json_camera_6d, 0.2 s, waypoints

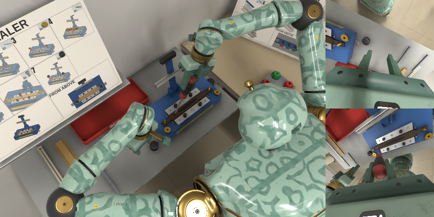R 87 -82 1024, -25 65 72, 84 -23 49, 29. L -68 127 1021, -1 49 87, -64 67 -38, 44. Base. Camera 1096, 1 -49 -87
{"right": {"position": [0.087, -0.082, 1.024], "rotation": [-0.478, -0.730, 0.489, 0.843, -0.226, 0.488], "gripper": 0.029}, "left": {"position": [-0.068, 0.127, 1.021], "rotation": [0.765, 0.567, -0.305, -0.644, 0.665, -0.378], "gripper": 0.044}, "base": [0.000, 0.000, 0.000]}

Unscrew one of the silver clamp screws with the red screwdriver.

{"right": {"position": [0.086, -0.089, 1.028], "rotation": [-0.144, -0.786, 0.601, 0.970, 0.009, 0.244], "gripper": 0.000}, "left": {"position": [-0.068, 0.127, 1.021], "rotation": [0.765, 0.567, -0.306, -0.644, 0.665, -0.378], "gripper": 0.044}, "base": [0.000, 0.000, 0.000]}
